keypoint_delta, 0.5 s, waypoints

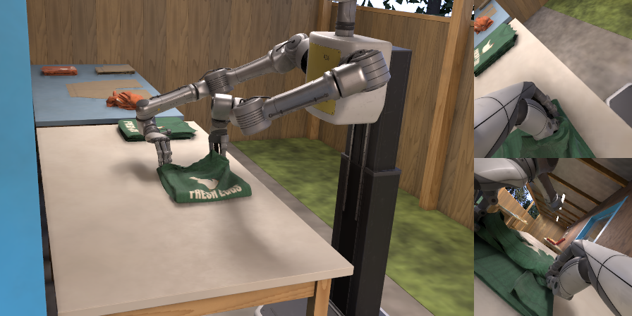R -230 701 1980, 25 81 -52, 35 -58 -74, 0, tips 18 48 131, 24 57 136, 7 53 133, -11 59 132. L -21 702 2048, 12 92 -38, 27 -40 -88, 0, tips 18 -46 133, 24 -62 135, 7 -61 135, -11 -62 132. Base. Camera 749, 2 32 95, 100 -5 0

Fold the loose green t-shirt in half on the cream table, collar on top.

R500500500487522527513478472t496476503i500520500m500525502r500518499 L500500500510485467490515534t496524501i501485500m500482500r500483499 B500500500
